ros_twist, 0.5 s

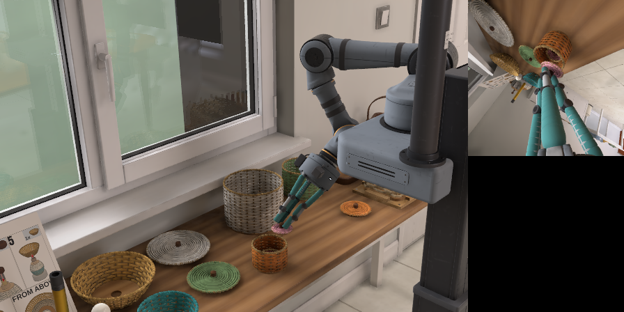R 361 122 131, 20 69 -70, -21 -67 -72, 19. Base. Camera -596 1161 929, 68 -62 -39, -69 -73 -4

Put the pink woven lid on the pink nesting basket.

twist: {linear: {x: 0.009, y: 0.067, z: -0.028}, angular: {x: 0.00, y: -0.01, z: 0.04}}
gripper: {position: 0.014}
cmd_vel: {linear: {x: 0.000, y: 0.000}, angular: {z: 0.000}}
